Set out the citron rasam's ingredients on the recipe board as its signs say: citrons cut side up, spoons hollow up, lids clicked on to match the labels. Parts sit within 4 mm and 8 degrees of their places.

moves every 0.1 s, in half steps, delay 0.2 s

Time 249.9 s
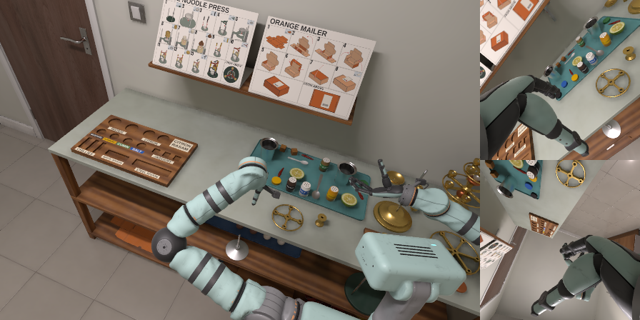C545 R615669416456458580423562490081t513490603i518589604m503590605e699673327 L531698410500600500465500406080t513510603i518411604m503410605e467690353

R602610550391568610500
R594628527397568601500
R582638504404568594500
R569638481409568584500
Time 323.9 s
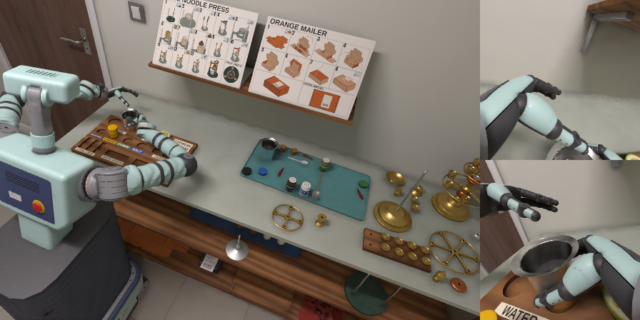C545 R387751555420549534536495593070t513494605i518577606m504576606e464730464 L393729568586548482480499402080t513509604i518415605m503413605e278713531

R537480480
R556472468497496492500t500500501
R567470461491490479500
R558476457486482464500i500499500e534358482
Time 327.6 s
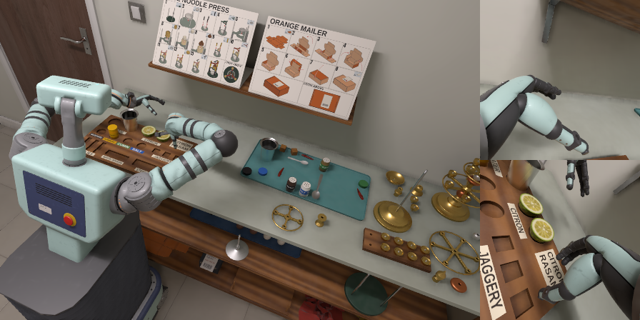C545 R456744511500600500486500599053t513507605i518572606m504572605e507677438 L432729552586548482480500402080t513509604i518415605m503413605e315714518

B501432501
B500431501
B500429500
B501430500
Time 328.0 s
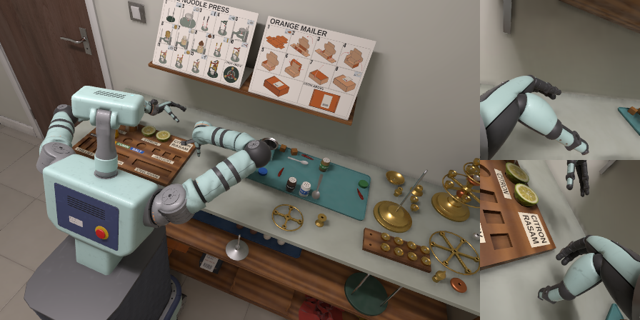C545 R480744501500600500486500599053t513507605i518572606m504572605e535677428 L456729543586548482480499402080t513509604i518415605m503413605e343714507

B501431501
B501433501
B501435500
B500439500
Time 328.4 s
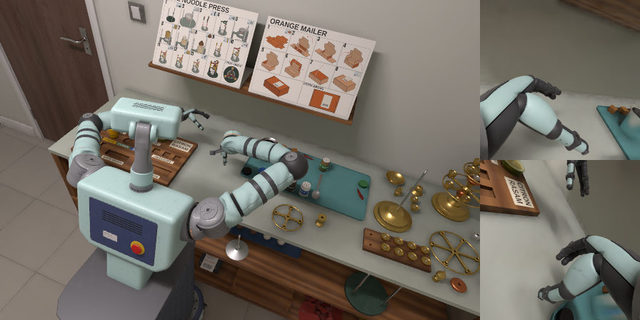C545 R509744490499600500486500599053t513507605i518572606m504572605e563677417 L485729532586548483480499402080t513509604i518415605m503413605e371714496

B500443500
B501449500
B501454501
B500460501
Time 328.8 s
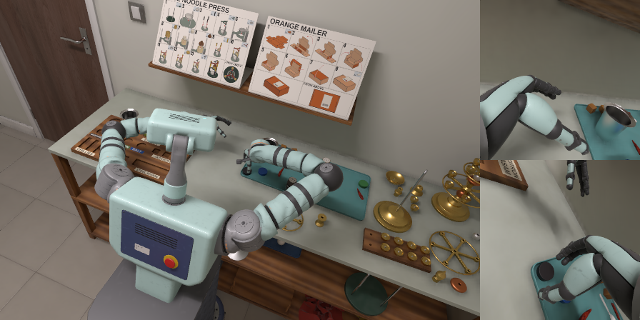C545 R533744481499600500486500599053t513507605i518572606m504572605e587677408 L509729523586549483480500402080t513509604i518415605m503413605e395714487

B500467500
B500474500
B500481500
B500488500
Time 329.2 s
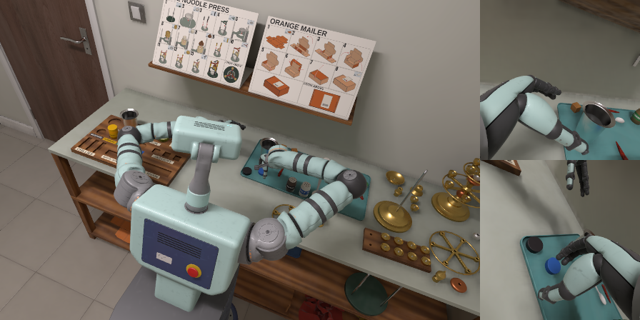C545 R547744476499600500486500599053t513507605i518572606m504572605e601677403 L523729517586549483480500402080t513509604i518415605m503413605e409714481

hold
hold
hold
hold
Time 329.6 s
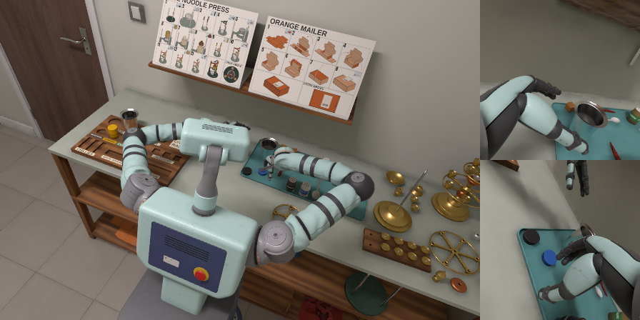C545 R549744475500600500486500599053t513507605i518572606m504572605e604677402 L525729517586548483480499402080t513509604i518415605m503413605e412714480

hold
L503500498
L514516503
L528536510
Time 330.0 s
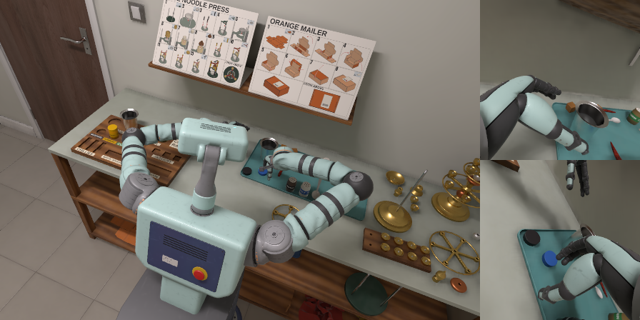C545 R549744475500600500486500599053t513507605i518572606m504572605e604677402 L525729517586548483480499402080t513509604i518415605m503413605e412714480

L544556516
L552568521
L548560519
L537544512503498501500
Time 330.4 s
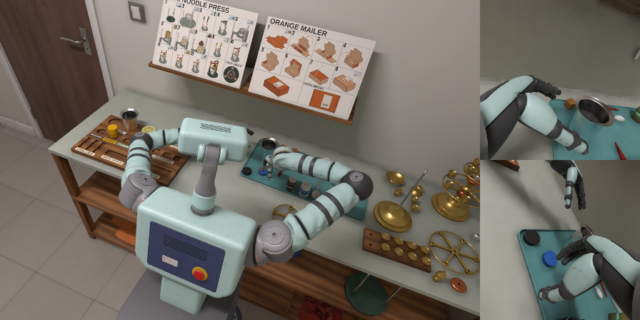C545 R549744475500600500486500599053t513507605i518572606m504572605e604677402 L535743521586548482480499402080t513509604i518415605m503413605e422722481

L518524505
hold
L499496498
hold
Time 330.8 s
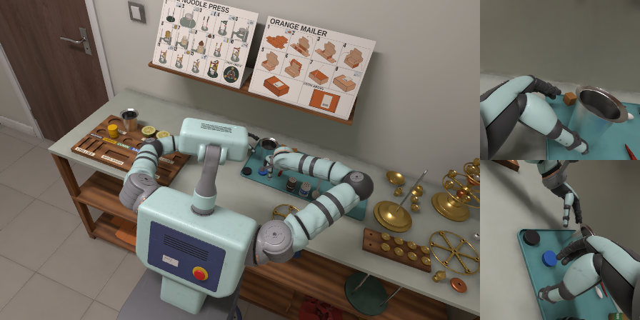C545 R549744475500600500486500599053t513507605i518572606m504572605e604677402 L539748523586549483481500402080t513509604i518415605m503413605e427727481

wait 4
L501496497
hold
L499496498
hold
L508500495
L528508491
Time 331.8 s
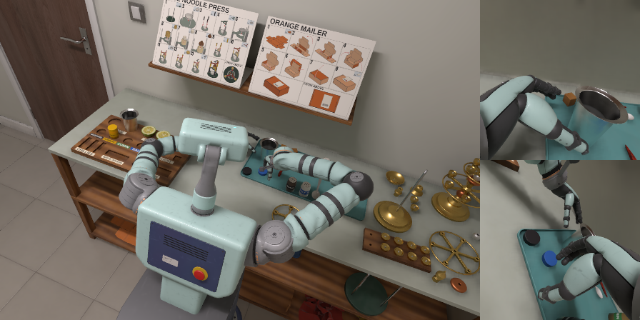C545 R549744475500600500486500599053t513507605i518572606m504572605e604677402 L539748523586549483481500402080t513509604i518415605m503413605e428727481

L543514489499502498500
L551516486e553508496
L546514486t500492501i500503500m500505500
L534508490i500503500
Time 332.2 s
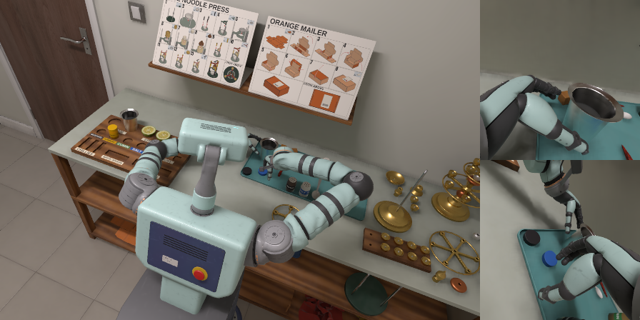C545 R549744475500600500486500599053t513507605i518572606m504572605e604677402 L548751521586548482480500402080t513509604i518415605m503413605e436729480

L519504492i500502500m500505500
L507500496t499496500i500499499m500505500
Lt499497500i500493498m500505500
L498496497t499496500m500505500
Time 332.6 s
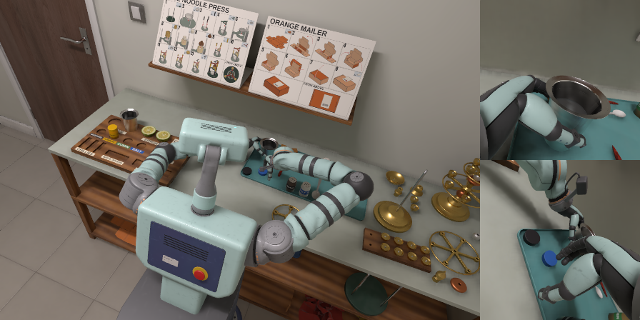C545 R549744475500600500486500599053t513507605i518572606m504572605e604677402 L553753520586548482480500402069t513501605i518421607m504418605e441731479

Lt500501500m500505500
Lt500502500m500505500
Lm500505500
Lm500505500
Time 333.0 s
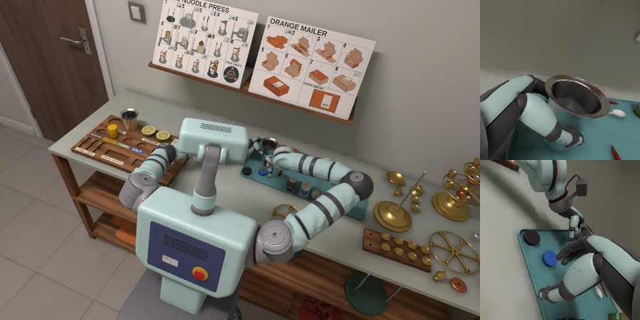C545 R549744475500600500486500599053t513507605i518572606m504572605e604677402 L553753520586548482480500402068t512501605i518415606m504424605e441731479

Lt500494501i500501501m500502500
Lt501482500i500509502m500504499
Lt502470498i500517503m500508499
Lt502470497i500518502m500511498
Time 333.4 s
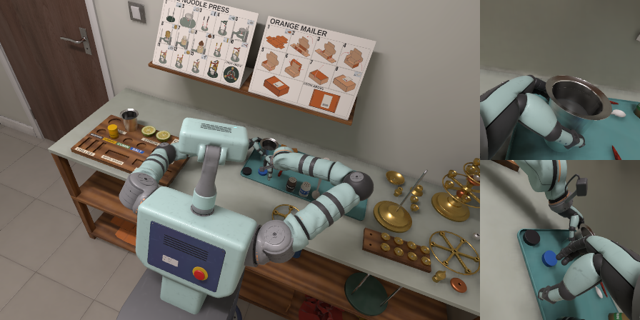C545 R549744475500600500486500599053t513507605i518572606m504572605e604677402 L553753520586548482480500402064t512499605i518417606m504426605e441731479

Li499515501m500516498
Lt501473496
hold
L499486498t501472496
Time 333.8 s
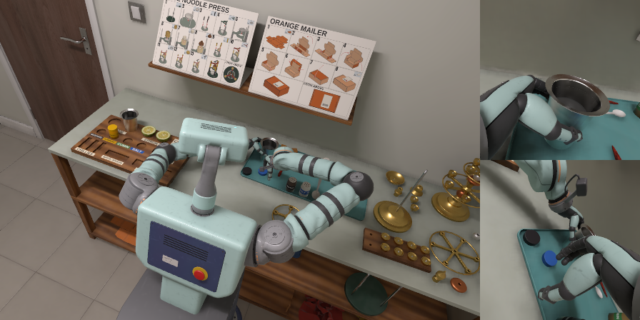C545 R549744475500600500486500599053t513507605i518572606m504572605e604677402 L553753520586548482480500402058t513495605i517424607m503426605e441731479

L499470498
R498502508 L486456500500498500500
R496510527 L462448501500494500500
R494518552 L443446501500490500500
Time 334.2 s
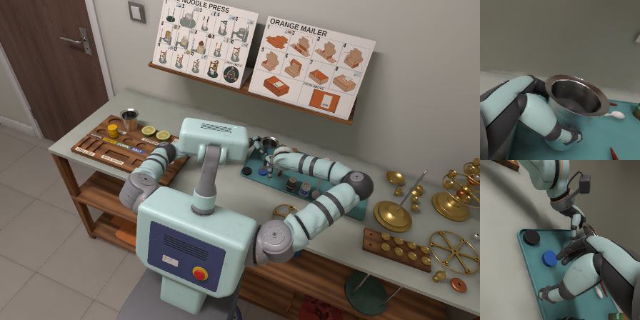C545 R550744476499600500486500599053t513507605i518572606m504572605e603677402 L552748520586548483481500402058t512496605i517424607m503426605e439728480

R492526572 L430450503500488500500
R493528574502498499500 L422454506500486500500e437482503
R496524560 L421456504500484500500e435480500
R497514535 L422454501500484500500e438480497
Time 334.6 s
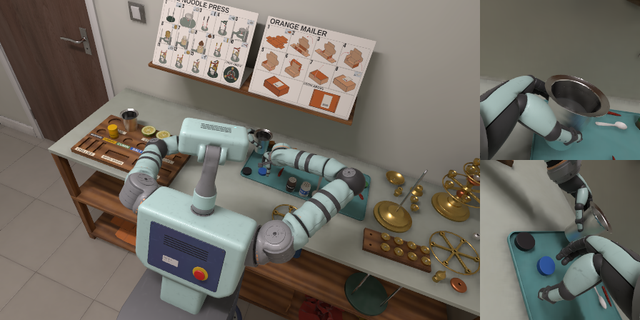C545 R548750490500600499485501599053t513507605i518572606m504572605e598682413 L538738522587549491490500401058t512496605i517424607m503426605e426725481

R499504513 L423452503500484500500e441478493
L423454503500484500500e443476490
L423454503500484500500e445472489
L424456504500486500500e445470486
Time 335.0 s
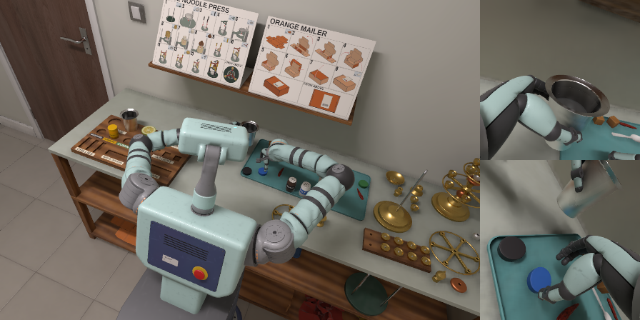C545 R548752495500600500485500599053t513507605i518572606m504572605e596684416 L521729523587549502503500400058t512496605i517424607m503426605e412720479

R499498498 L427458505500486500500e447470485
R499496498 L436462504500488500500e454470485
L449470502500492500500
L468476502500496500500
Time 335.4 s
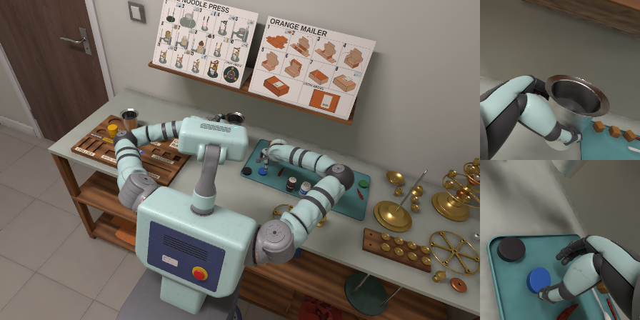C545 R548753495500600500485500599053t513507605i518572606m504572605e596685416 L507721525587549511512500401058t512496605i517424607m503426605e400713476

L487488499500498500500
hold
L501496497t500472496i501511501
hold
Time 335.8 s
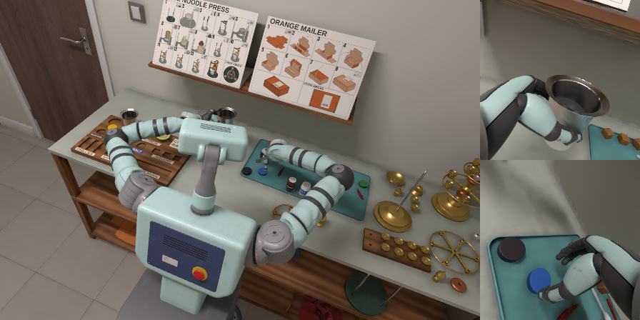C545 R548752495500600500485500599053t513507605i518572606m504572605e596685416 L501718525586549513515500401058t512496605i517424607m503426605e397711474

hold
hold
R502496496
Lt503472496
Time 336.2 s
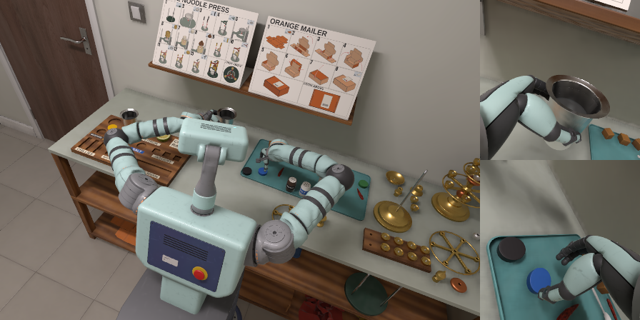C545 R548752495500600500485500599053t513507605i518572606m504572605e596685416 L501718525586549513515500401058t510495605i518424608m503426605e397711474

hold
hold
R501512497
R501526497
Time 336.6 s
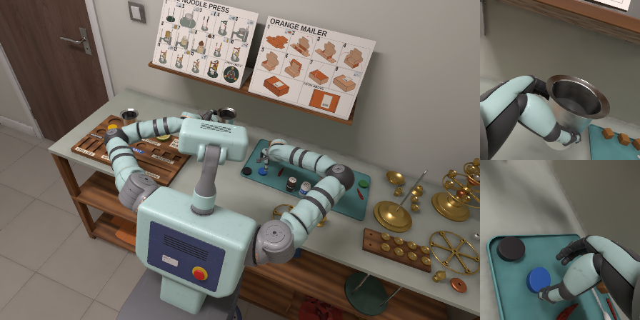C545 R548752495500600500485500599053t513507605i518572606m504572605e596684416 L501718525586549513515500401058t510495605i518424608m503426605e397711474

R499534496 Lt504472497i499512501
R499536496i500498500m500497500
R501530497t500502499i500496500m500495500
R499518498i500496500m500495500
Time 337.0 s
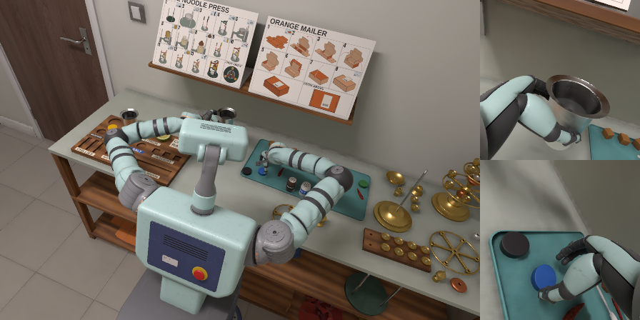C545 R548759495500600500485500599053t513507605i518572606m504572605e596689417 L501718525586549513515500401058t511496605i517424608m503426605e397711474

R498508497t500503500i500495500m500495500
Rt500505500i500495500m500495500
R501496497t500505500i500495500m500495500
Ri500494500m500495500
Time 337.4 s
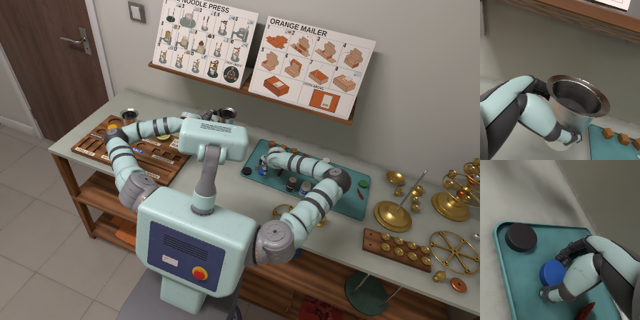C545 R548763495500600500485500599043t513510605i518566606m504565605e596691418 L501718525586549513515500401058t512496605i517424608m503426605e397711474

Rt499500500i500494500m500498500
Rt500502500i500498500
Rt500508499i500497499m500498499
Rt501515498i500494498m500497499
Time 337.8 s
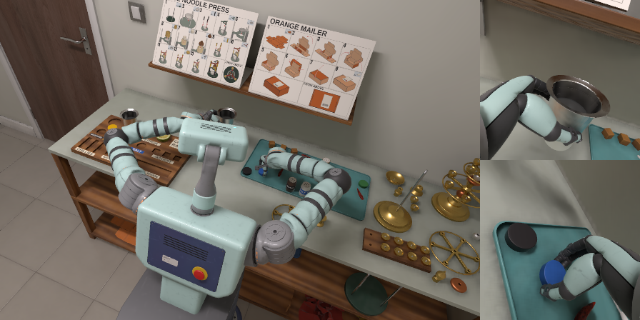C545 R548763495500600500485500599039t513510605i518562606m504562606e596691418 L501718525586549513515500401058t512496605i517424608m503426605e397711474

Rt501516498i500492498m500496499
Rt501515498i500491498m500494499
R499494496
R499474496
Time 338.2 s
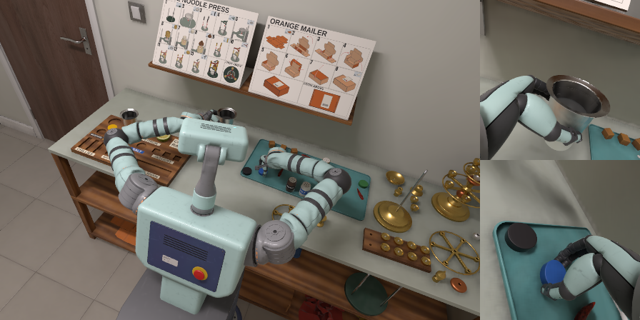C545 R548763495500600500485500599036t513513604i518562605m504563605e596691418 L501718525586549513515500401058t512496605i517424608m503426605e397711474

R501450497500502500500e495470496
R509428492502506499500e498454487
R522414483502512499500
R543424467500516500500
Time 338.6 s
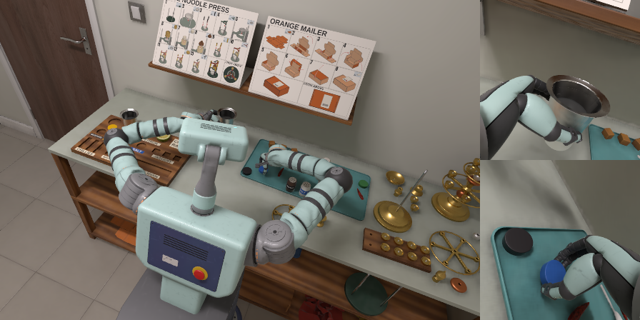C545 R549756495500600500486500599036t513513604i518562605m503562606e596684416 L501718525586549513515500401058t512496605i517424608m503426605e397711474

R564440456498516501500
R579466446498518501500
R586486441499518498500
R586496441499518498500
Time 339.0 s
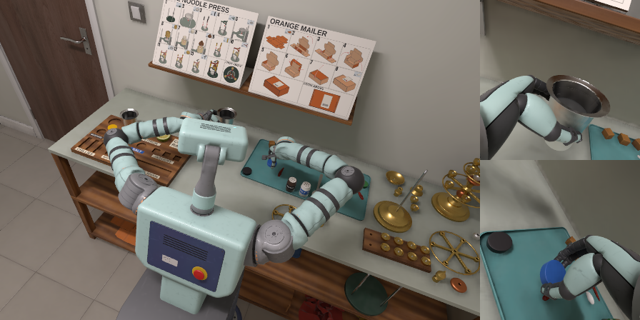C545 R559741487500600501497499600036t513513604i518562605m503562606e603677403 L501718525586549513515500401058t512496605i517424608m503426605e397711474

R586498441499518498500
R586498441500518500500e525502429
R580500443500516500500
R566502452497512499500 Lt503471496i500511500m501514498
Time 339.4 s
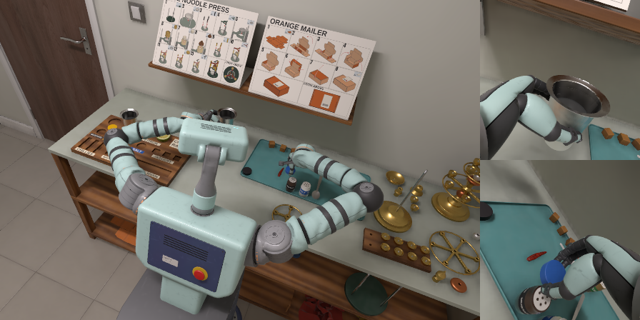C545 R581741474500600501513499599036t513513604i518562605m503562606e611678385 L501718525586549513515500401058t512496605i517424608m503426605e397711474

R549502465497508499500
R526502481
R507500493500502500500
R499496498
